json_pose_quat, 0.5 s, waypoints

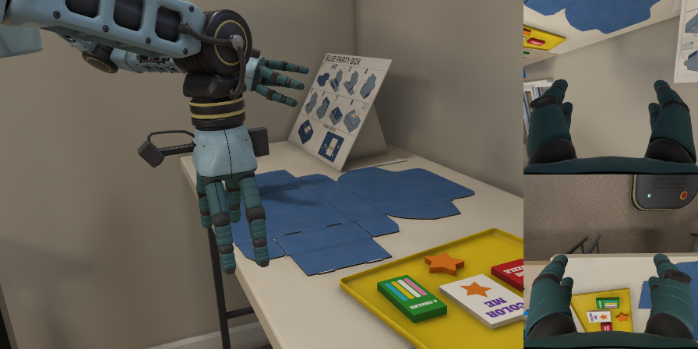R 346 -397 148, 0 0 -100, 0 100 0, 112, tips 19 -66 131, 19 66 131, -19 66 131, -19 -66 131. L 600 57 249, 85 -40 -33, 45 88 11, 112, tips 19 66 131, 19 -66 131, -19 -66 131, -19 66 131. Base. Camera 251 -933 389, 24 92 -30, 96 -27 -9
{"right": {"position": [0.346, -0.397, 0.148], "rotation": [0.001, 0.001, -1.000, -0.001], "gripper": 0.112, "thumb": [0.019, -0.066, 0.131], "index": [0.019, 0.066, 0.131], "middle": [-0.019, 0.066, 0.131], "ring": [-0.019, -0.066, 0.131]}, "left": {"position": [0.600, 0.057, 0.249], "rotation": [0.571, 0.221, 0.785, -0.094], "gripper": 0.112, "thumb": [0.019, 0.066, 0.131], "index": [0.019, -0.066, 0.131], "middle": [-0.019, -0.066, 0.131], "ring": [-0.019, 0.066, 0.131]}, "base": [0.000, 0.000, 0.000]}

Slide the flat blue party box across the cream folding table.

{"right": {"rotation": [0.001, 0.001, -1.000, 0.000]}, "left": {"position": [0.545, 0.193, 0.155], "rotation": [0.310, -0.001, 0.951, 0.000]}}
